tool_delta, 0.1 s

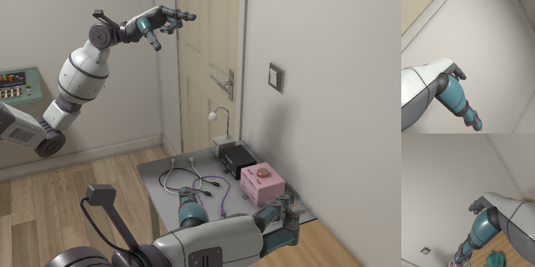R 44 384 453, 21 26 94, 98 -2 -21, 119, tips 21 -14 152, 30 130 154, 6 130 155. L -80 360 1177, 67 12 -73, -70 43 -57, 83, tips 21 14 152, 22 -125 154, 8 -55 93. Base. Camera 994, -1 51 86, 100 1 0

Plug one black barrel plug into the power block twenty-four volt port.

R502499499500500500500t500500500 L497501499500499500495t500497501i499503500m500500501 B500500500
